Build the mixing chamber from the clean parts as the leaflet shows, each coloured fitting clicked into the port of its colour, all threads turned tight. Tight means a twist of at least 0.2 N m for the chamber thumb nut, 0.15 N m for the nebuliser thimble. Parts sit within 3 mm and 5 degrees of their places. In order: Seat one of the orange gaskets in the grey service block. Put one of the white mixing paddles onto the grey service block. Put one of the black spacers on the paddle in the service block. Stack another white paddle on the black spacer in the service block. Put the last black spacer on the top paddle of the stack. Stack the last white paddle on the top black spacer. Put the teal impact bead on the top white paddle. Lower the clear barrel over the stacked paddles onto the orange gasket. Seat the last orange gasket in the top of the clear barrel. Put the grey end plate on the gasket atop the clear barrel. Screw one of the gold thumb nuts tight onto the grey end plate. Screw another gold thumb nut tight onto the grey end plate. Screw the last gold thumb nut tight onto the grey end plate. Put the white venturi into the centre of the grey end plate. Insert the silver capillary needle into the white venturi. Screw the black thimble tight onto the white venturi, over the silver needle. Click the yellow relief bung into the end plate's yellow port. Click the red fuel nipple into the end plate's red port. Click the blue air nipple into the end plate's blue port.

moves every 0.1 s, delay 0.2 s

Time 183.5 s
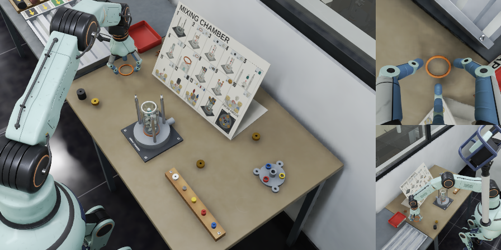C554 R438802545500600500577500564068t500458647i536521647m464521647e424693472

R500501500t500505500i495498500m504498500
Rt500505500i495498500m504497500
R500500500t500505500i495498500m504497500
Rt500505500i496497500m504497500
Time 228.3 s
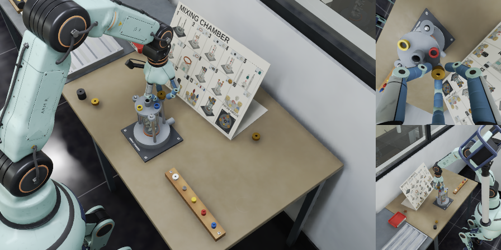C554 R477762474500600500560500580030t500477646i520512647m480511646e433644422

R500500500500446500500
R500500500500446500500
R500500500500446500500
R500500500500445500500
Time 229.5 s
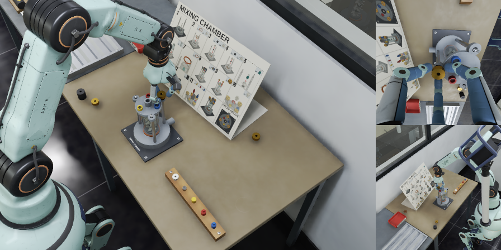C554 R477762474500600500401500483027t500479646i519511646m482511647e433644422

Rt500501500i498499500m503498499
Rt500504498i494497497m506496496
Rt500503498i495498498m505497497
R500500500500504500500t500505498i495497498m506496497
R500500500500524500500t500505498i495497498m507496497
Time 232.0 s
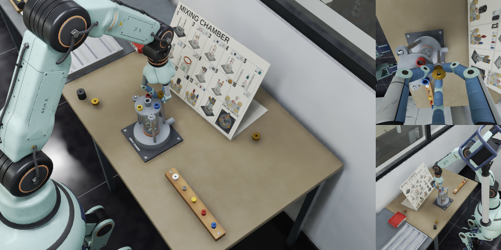C554 R477762474500600500600500498022t500482646i518508646m484510647e433644422

R501500500500518500500t500517492i477494489m524485485
R500500500500534499500t500522488i471490483m529482479
R500500500500541499500i471491483m529482478
R501499500500542500500
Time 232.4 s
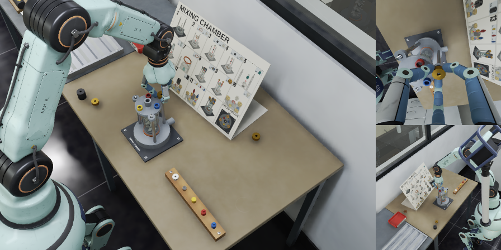C554 R477762474500600500598500479020t500483646i517508646m484509646e433644422

R501499500500542500500m528480478
R501499500500540500500i469494482
R501499500500525500500i468496483m526477478
Ri469497483m524474478
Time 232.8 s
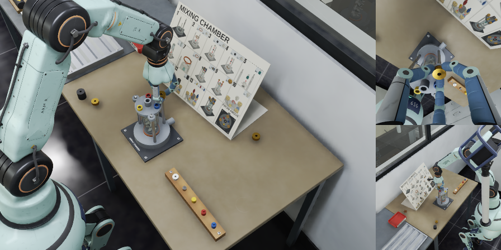C554 R477762474500600500567500426020t500483646i519505645m487513646e433644422

hold
Ri469499484m522472479
R500499499500503500500
R500499499500517500500
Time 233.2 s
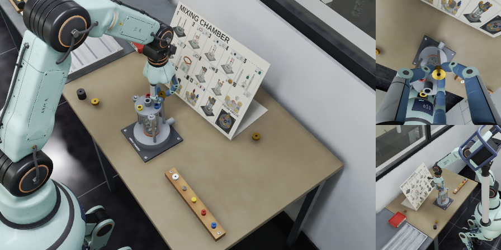C554 R477762474500600500556500417020t500483646i517505645m488514646e433644422

R500499499500529500500i470500484m521471478
R500499500500522500500
Ri470501484m520469478
hold
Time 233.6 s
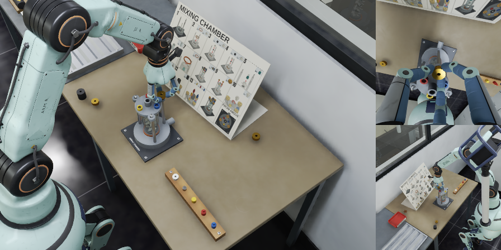C554 R477762474500600500532500405019t500483646i517505645m488514646e433644422

Ri470502485m520468478
hold
Ri470503486m519467478
R499499499
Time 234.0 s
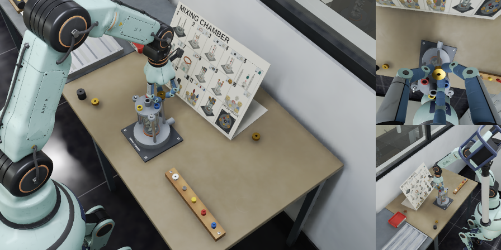C554 R477762474500600500530500405019t500483646i517506645m488514646e433644422

R499498499i470503485m519466477
hold
hold
R499499499500494500500t500511495i485499494m514483490
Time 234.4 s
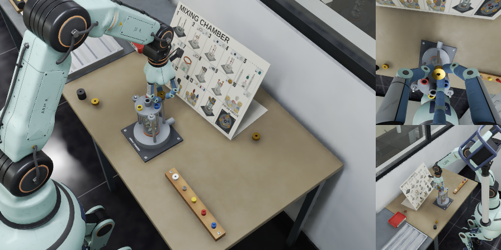C554 R477762474500600500530500405020t500483646i516509646m487513646e433644422

R499497499500487500500t500501500i500499500m501500500
R499490500500491500500t500498500i502501500m498501500
R498481500500496500500t500500499i500500499m500501499
R493472503500492500500t500499499i501501499m499501499
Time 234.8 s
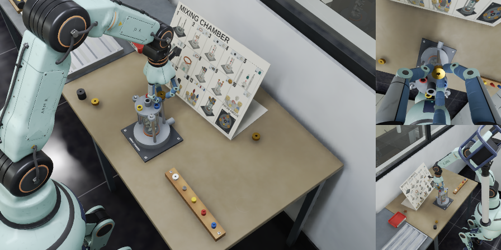C554 R477761474500600500541500409023t500481647i517509646m487514647e433644422

R485470507500485500500t500492500i506504500m492503500
R470483514499477500500m491501501
R457499520499471501500i505503501m492500501
R451513523500466501500t500497501
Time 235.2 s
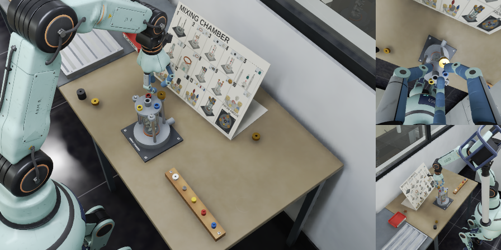C554 R472750476501600501556500417031t500477646i520511646m483516646e428640418

R450522524500462501500i502501501m497499500
R450529523500459501500
R452532523501459500500
R453536522501458501500
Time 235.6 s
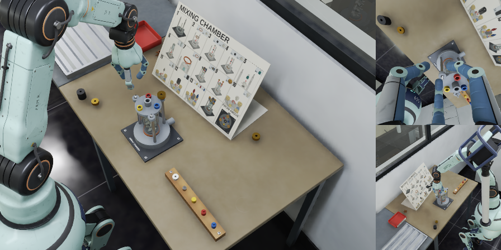C554 R451756486501600499591499458039t500472647i524514647m476515647e423640422

R456538521500458501500
R457541520500459501500
R459542519501461501500
R463545517501464501500
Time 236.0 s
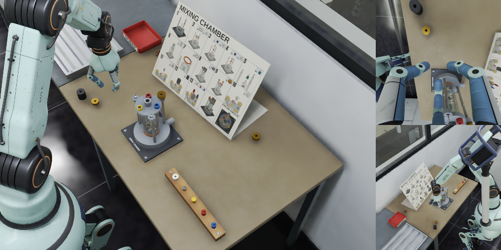C554 R431772496501600499598499520040t500472647i524514647m476514647e420645435

R468545515501469501500
R480537510501478501500
R489528505501485500500
R496515502501492500500
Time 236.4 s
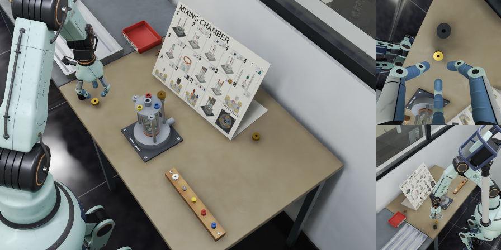C554 R415791503500600499576500565040t500472647i524514647m476514647e416656450

R499505500
hold
hold
hold
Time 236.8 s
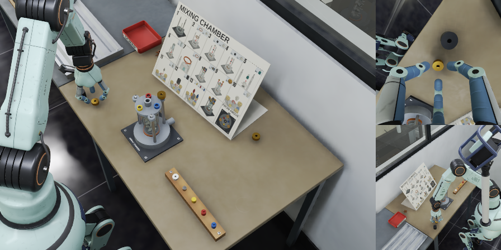C554 R414797504500600500569500573040t500472647i524514647m476514647e415661455

hold
R501500500
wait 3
R499507501
R498514501
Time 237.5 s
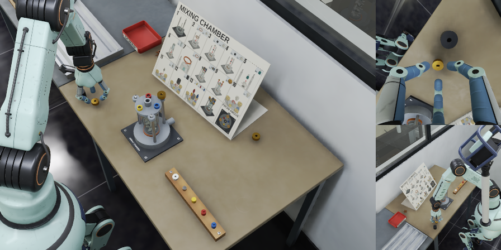C554 R414797504500600500569500572040t500472647i524514647m476514647e416661455

R499516500
R500513500t500506500i495497500m504497500
R500508499
R500504499t500506500i495497500m504497500
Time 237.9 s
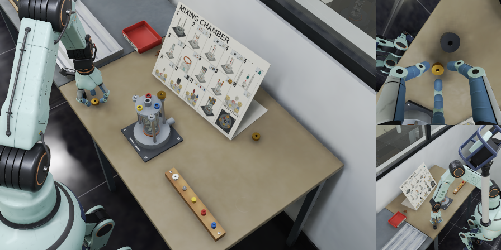C554 R413801504500600500569500572040t500472647i524514647m476514647e416664458

Rt500506500i495497500m505498500
Rt500506500i495497500m505498500
Rt500506500i495497500m505498500
Rt500502499i498499499m501499499
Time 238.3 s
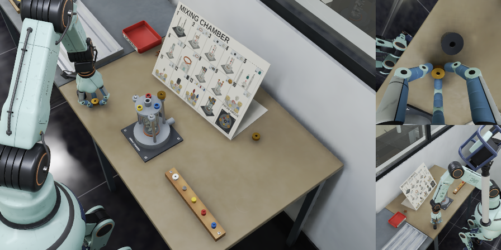C554 R414804504500600500569500572028t500479647i519511647m480511647e416666459

Rt500505497i494497497m505496497
Rt500508496i490494495m510494495
Rt500510495i488493493m512493494
Rt500509496i489493494
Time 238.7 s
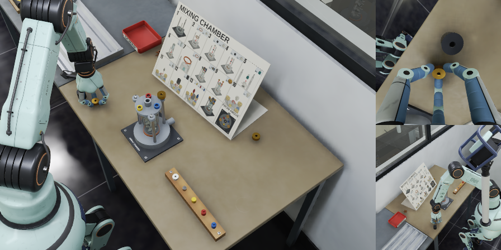C554 R414804504500600500569500572023t500482647i517510647m482511647e416666459

R500498500
R500492500500497500500
R500483500500491500500
R502471498500478500500
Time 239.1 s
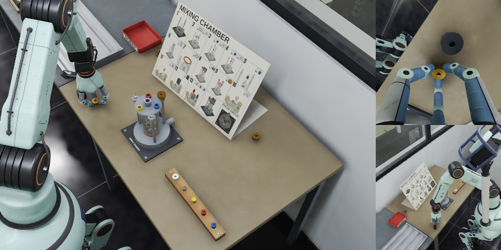C554 R414803504500600500569500572021t500483646i516509646m483510646e416666459

R505461496500464500500
R509458494499457500500
R513460492499453500500
R516463490499450501500
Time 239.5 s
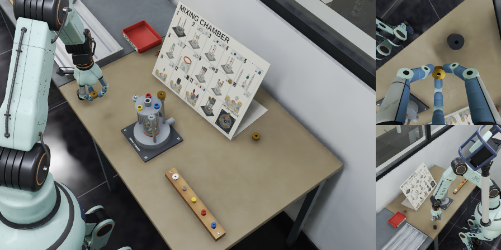C554 R415791503500600501542499591021t500483646i516509646m483510646e416657452

R517467488499451500500
R519469487500451500500
R521470485500450500500
R523473484499450500500
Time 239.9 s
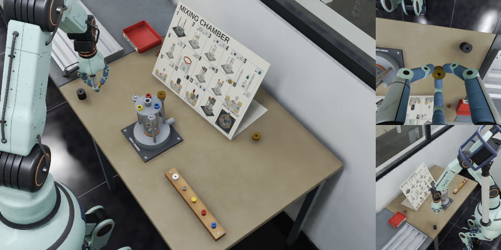C554 R421775499500600500471500596021t500483646i516509646m483510646e417648440

R525476484499450500500
R526478483500450500500
R527479481500449500500
R529481480500450499500
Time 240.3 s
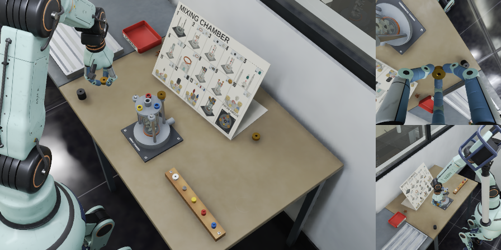C554 R431763492500600500414500550021t500483646i516509646m483510646e419641428

R532483479500450499500
R534487477500451500500
R535492476499454500500
R527501481499464499500
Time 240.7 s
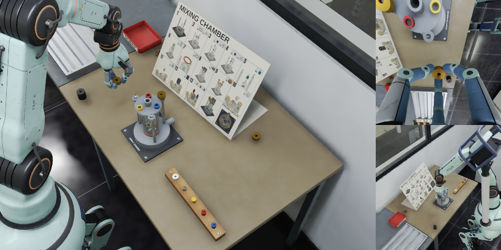C554 R444754483500600501403500477021t500483646i516509646m483510646e420637419

R518509488500475499500
R508509495500487499500
R502503498
hold
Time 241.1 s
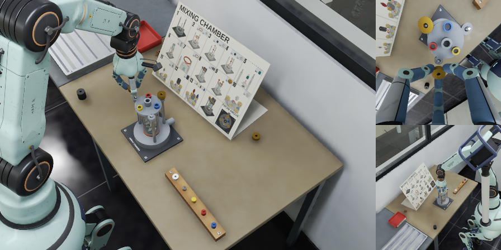C554 R456754475500600500429500429021t500483646i516509646m483510646e422637415

Ri489495495
R500501501
R501505501
R502509501
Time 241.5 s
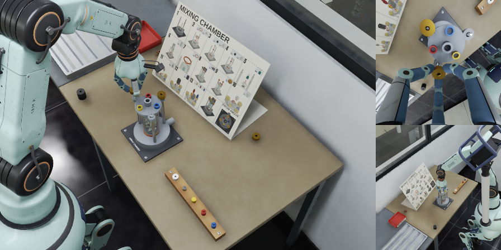C554 R457755474500600500432500427021t500483646i516509646m483510646e422637416

R502510501
R501508500
R500507500
R500507500
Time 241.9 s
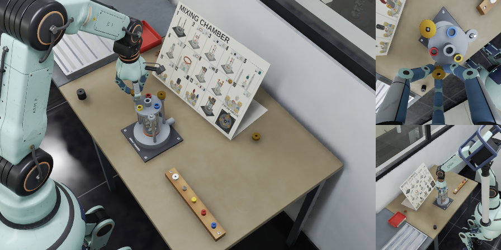C554 R457758474500600500432500427021t500483646i516510646m483510646e424638418

hold
hold
R499502500500503500500
R498502500500509500500
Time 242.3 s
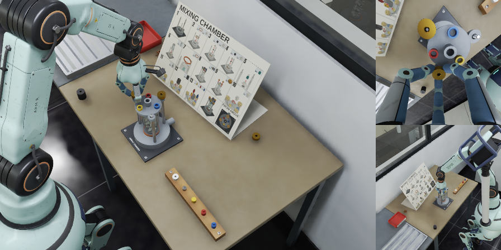C554 R457760474500600500432500427021t500483646i516510646m483510646e425639419

R498502500500527500500
R499502500500545500500
R499502500500553500500
R499502500500554501500
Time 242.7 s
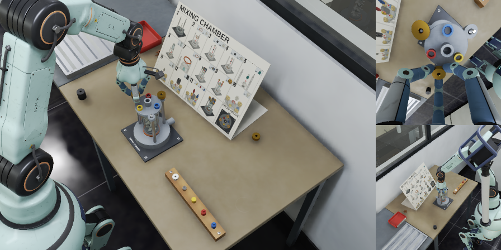C554 R457760474501600500419501442021t500483646i517509646m484510646e424639419

R499502500500556501500
R499502500499556500500i487496494m509493495
R499501500499555500500
R499501501500555500500
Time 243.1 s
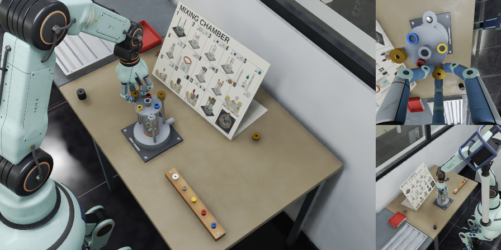C554 R457760474500600500402500519021t500483646i517508646m484510646e424639419

R499502501500554500500
R499501501500555500500
R500501501500555500500
R500502501500555500500
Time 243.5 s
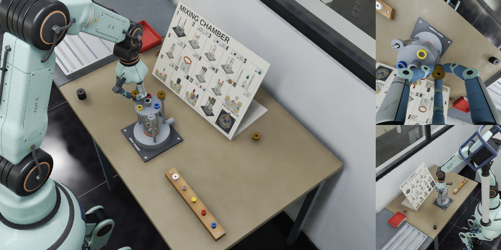C554 R457761474500600500447500585021t500482647i516508646m483510646e424639419

R500501501500556500500
R500501501500556500500
R500501501500556500500
R500501501500555500500
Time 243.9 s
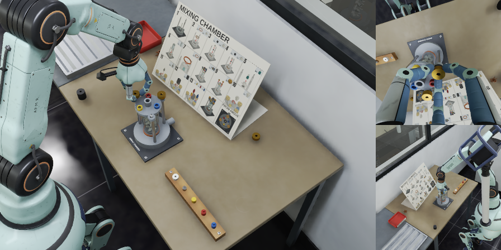C554 R457760474500600500526500596021t500482647i516509646m483510646e424639419

R500501500500556500500
R500501500500555500500i489496495
R500501500500555500500
R500501500500556499500
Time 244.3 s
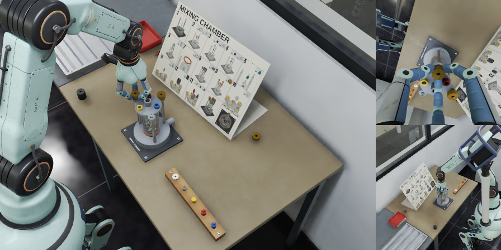C554 R457761474500600500589500545021t500482646i516509646m483510646e424639419

R500501500500555499500
R500501500500555500500
R500501500500555500500
R500501499500556500500
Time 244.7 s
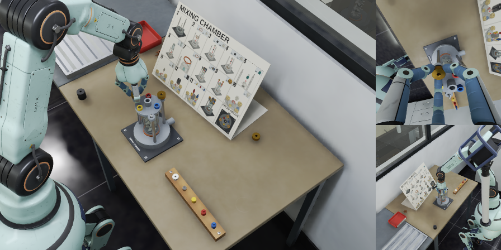C554 R457761475500600500594500465021t500483646i516509646m483510646e424639419

R500501499500555500500
R500501499500555500500
R500501499500554500500
R499501499499550500500t500507498i491497497m507494497
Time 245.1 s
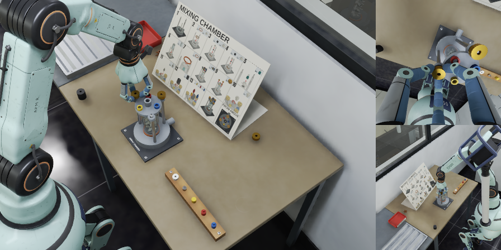C554 R457761475500600500536500407021t500483646i516509646m483510646e424639419

R499501500499529500500t500502499i497499499m503498499
R499501500500502500500t500499500i501501500m499501500
R499501499500475500500t500497500i502502500m497502500
R500501499500454500500t500497500i502502500
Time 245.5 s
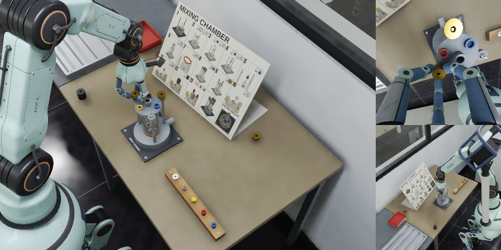C554 R457761475500600500472500404022t500482647i517509646m483510646e424639419

R500501500500445500500
R500501500500443501500i503500500m501499500
R500500500500444501500t500498500i501500500m501499500
R500500500500445500500i501500500
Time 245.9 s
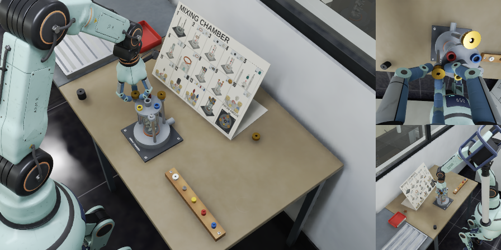C554 R457761474501600500527500404028t500479647i519511646m480512646e424639419

R500500500500445500500m499500500
R500500500500444500500
R500500500500446500500m499501501
R500500500500446501500
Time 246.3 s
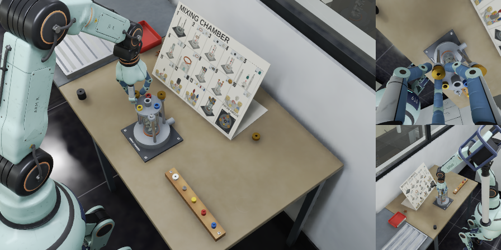C554 R457761474500600500590500457029t500477647i520511646m481511646e425639419

R500500500500444501500
R500500500500445500500
R501501501501444500500
R501501501500445501500m499503500
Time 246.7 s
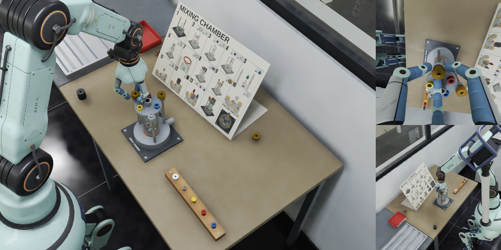C554 R457761474500600500593500537029t500477647i520511646m480508646e424639419

R500500500500445500500m499501500
R499500500500445500500
R500500500500445500500
R500500500500444500500
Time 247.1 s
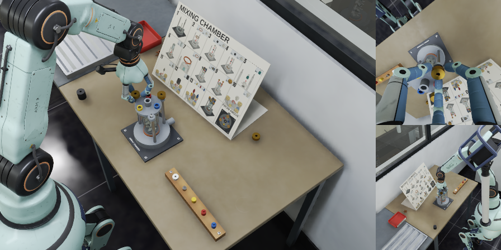C554 R457761474500600500534500594030t500477647i520511646m480512647e425639419

R500500500500444500500
R500500500500445500500
R500500500500445500500
R500500500500444500500
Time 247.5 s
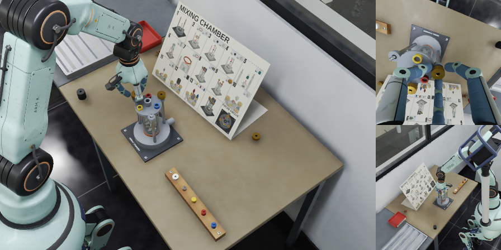C554 R457761474500600500453500588031t500477647i520511646m480512647e424639419

R500500500500444500500
R500500500500445500500
R500500500500445500500
R500500500500444500500
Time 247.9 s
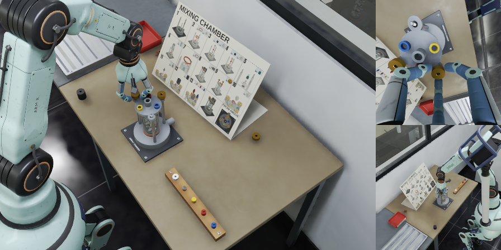C554 R457761474500600500403500524031t500477647i520511646m480512647e425639419

R500500500500445500500
R500500500500450500500t500506500i496498500m504497500
R500500500500471500500
R500500500500493500500t500506500i496498500m504497500
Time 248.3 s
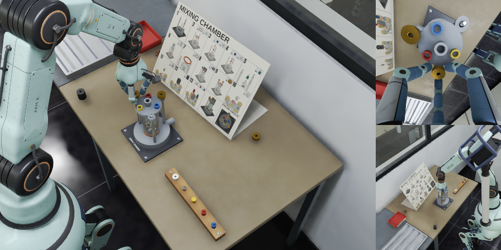C554 R457761474500600500417500444031t500477647i520511646m480512647e425639419

Rt500500499i500499500m505497500
Rt500503499i498498499m502499499
Rt500507497i493496497m506497497
Rt500509497i491495496m507496496
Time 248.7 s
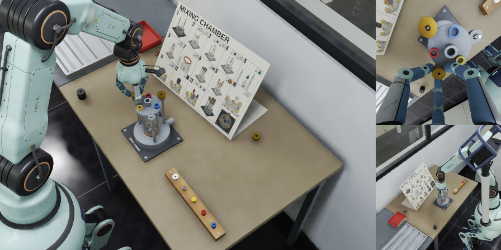C554 R457761474500600500433500426024t500481648i518510647m483510647e425639419

R500500500500504500500
R500500500500524500500
R500500499500545500500m507495496
R500500499500553500500i491495496
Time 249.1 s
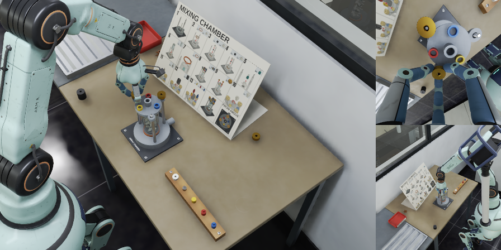C554 R457761475500600500428500431022t500481647i517510647m484510647e425639419

R499500500500555500500t500509496i490495495m508494495
R499500500500556500500t500510496i489495495m509493495
R500499500500554500500m510493495
R500499500500554500500
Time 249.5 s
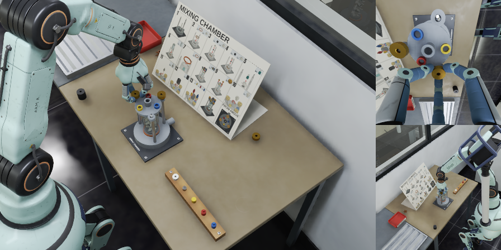C554 R457761474500600500400500504022t500481647i517509646m484509646e425639419

R499500500500555500500i489494495
R499500500500556500500
R499499500500555500500
R499499500500556500500
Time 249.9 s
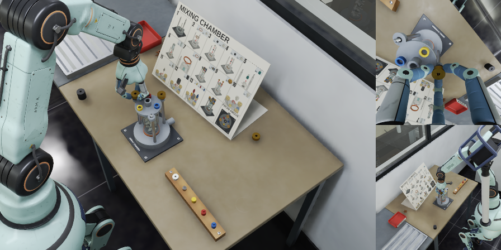C554 R457761474500600500435500576021t500481647i516509646m484509646e425639419

R500500500500555500500
R500500500500556500500
R500499501500555500500
R500499501500554500500
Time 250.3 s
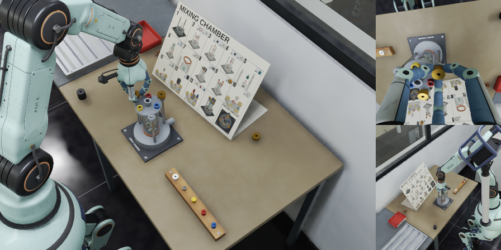C554 R457761474500600500514500599021t500481647i516509646m484509646e425639419

R500499500500556500500
R500499500500555500500
R500499501500555500500
R500500500500555500500t500511495m508490494
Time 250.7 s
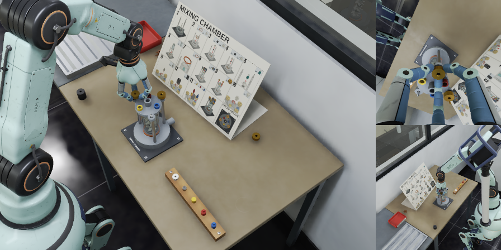C554 R457761474500600499583500556021t500481647i516509646m484510646e425639419

R500500500501556500500
R500499500500555499500
R500499500500555500500
R500499500500556500500
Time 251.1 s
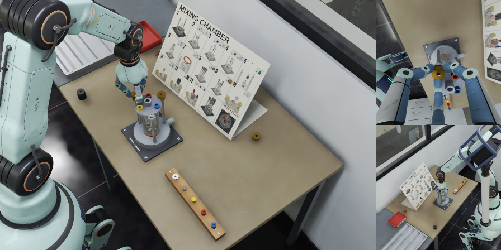C554 R457761474500600500597500476021t500482647i516509646m484509646e425639419

R500499500500556500500
R500499500500555500500
R500499500500556499500
R499499500500556499500
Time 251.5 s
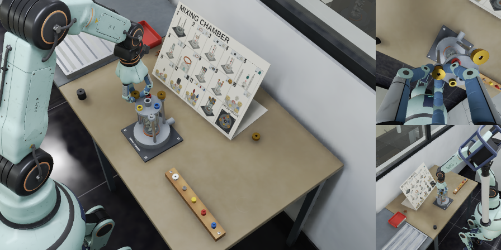C554 R457761474500600500548500412021t500482647i516510646m483509646e425639419

R499499500500550500500t500508497i492496496m508493496
R500500500500528500500t500502499i497500499m502497499
R500501500500503501500t500499500i500502500m499500500
R500501500500475501500t500497500i502502500m497501500
